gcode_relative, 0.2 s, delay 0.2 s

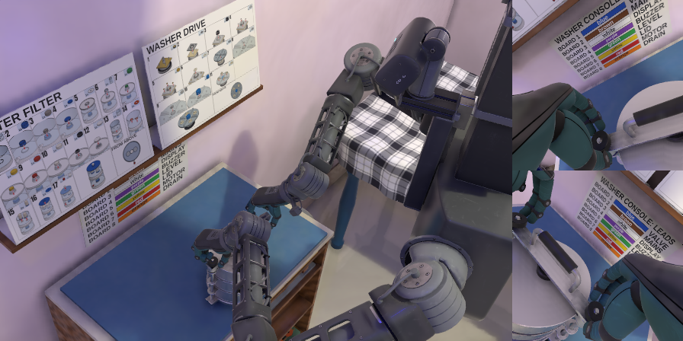R 456 -95 196, 0 0 -100, 100 -4 0, 30, tips 15 25 124, 23 69 125, 7 69 125, -10 40 66. L 526 81 198, 0 0 -100, -99 12 0, 30, tips 15 -24 125, 23 -69 125, 6 -70 125, -10 -40 66. Base. Camera 156 933 1390, 23 -69 -68, -93 -37 7

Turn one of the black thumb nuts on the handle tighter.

T1 G91 G1 X0.2 Y-0.3 Z0.9 A0.0 B-0.3 C6.8 S30.2
T2 G91 G1 X0.0 Y0.0 Z0.0 A0.1 B0.0 C0.3 S29.4
